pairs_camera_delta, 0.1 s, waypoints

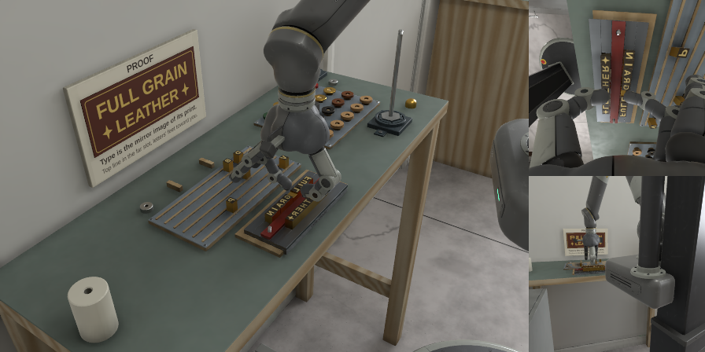R 58 26 972, 3 82 57, -82 -31 49, 22, tips 0 -24 158, 30 115 165, 0 21 160, -30 115 166. Base. Camera 631, -3 -82 -57

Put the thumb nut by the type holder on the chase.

position x=+0 y=-15 z=-11 rotation rx=-0.1 ry=+0.1 rz=-0.1 grip=+1 thumb thumb_x=+0 thumb_y=+0 thumb_z=+0 index index_x=+0 index_y=+9 index_z=-7 middle middle_x=+0 middle_y=-1 middle_z=+0 ring ring_x=+0 ring_y=+6 ring_z=-5 | base forward=+0 left=+0 turn_left=+0.0
